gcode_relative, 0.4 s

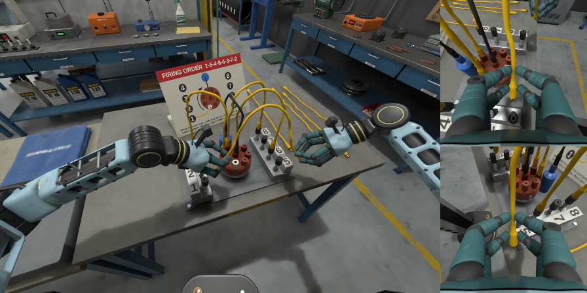R 466 -254 172, 4 75 -66, 100 -5 0, 3, tips 19 -11 129, 19 9 129, -19 12 130, -19 -13 130. L 431 -7 188, 32 -71 -63, -91 -42 1, 4, tips 19 10 130, 19 -10 130, -19 -14 131, -19 13 131. Base. Head 0 49. Camera 131 -1 591, 66 0 -75, 0 -100 0

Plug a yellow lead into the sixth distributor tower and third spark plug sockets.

T1 G91 G1 X-9.4 Y74.2 Z18.3 A12.2 B-0.9 C-9.5 S0.0
T1 M100 (thumb) -0.1 0.9 0.0
T2 G91 G1 X18.4 Y16.4 Z3.8 A-8.5 B-3.6 C3.8 S0.0
